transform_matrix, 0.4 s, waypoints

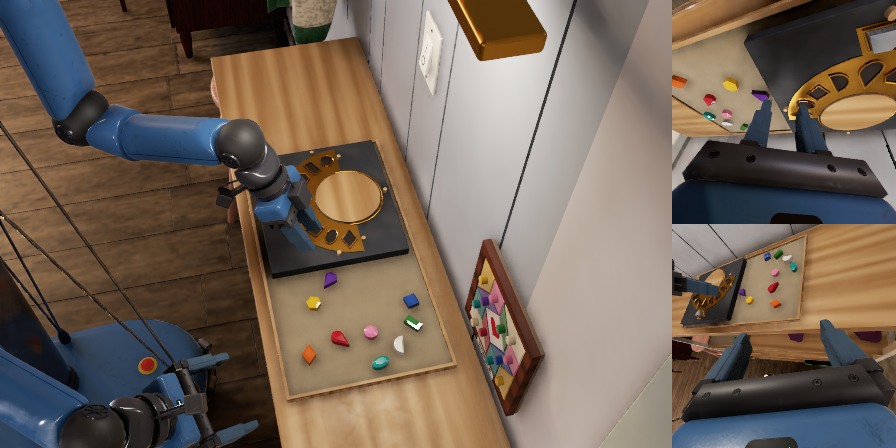R 498 -161 989, 49 65 -58, 64 -72 -28, 94. L 521 159 960, 45 1 -90, -2 100 0, 34. Base. Camera 752 -556 1981, -15 58 -80, 97 25 0
right matrix: 0.596 0.638 0.488 0.498 0.233 -0.719 0.655 -0.161 0.769 -0.276 -0.577 0.989; gripper: 0.094
left matrix: -0.895 -0.016 0.446 0.521 -0.013 1.000 0.009 0.159 -0.446 0.002 -0.895 0.960; gripper: 0.034
base: 0.000 0.000 0.000

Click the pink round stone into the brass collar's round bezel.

right matrix: 0.595 0.638 0.488 0.497 0.233 -0.719 0.655 -0.161 0.769 -0.276 -0.576 0.989
left matrix: -0.885 0.006 0.466 0.644 0.003 1.000 -0.006 0.053 -0.466 -0.004 -0.885 0.950
